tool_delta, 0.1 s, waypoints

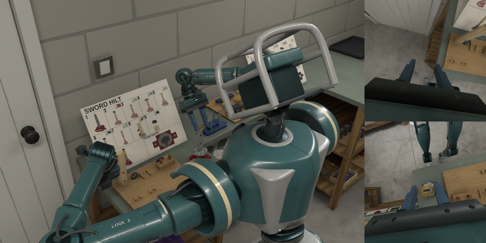R 66 782 1168, 32 87 -39, -78 1 -62, 40. L -276 786 818, -24 92 31, 78 -1 62, 48. Base. Camera 1791, -1 55 84, 100 1 0

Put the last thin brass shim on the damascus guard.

R496498507500501500491 L500500500500501500500 B500500500
